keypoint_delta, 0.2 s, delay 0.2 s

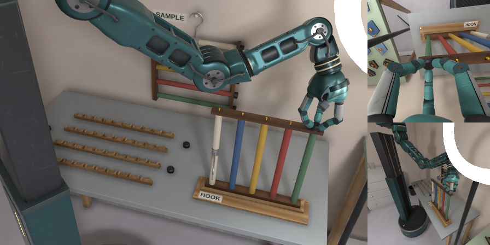R 364 689 829, 0 100 1, -63 -1 78, 16, tips 0 -17 152, 14 8 152, -14 8 152. Base. Camera 1759, 1 64 76, 100 -2 0

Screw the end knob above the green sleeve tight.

R500501501475500506525500491t500504498i494497497m505497497 B500500500
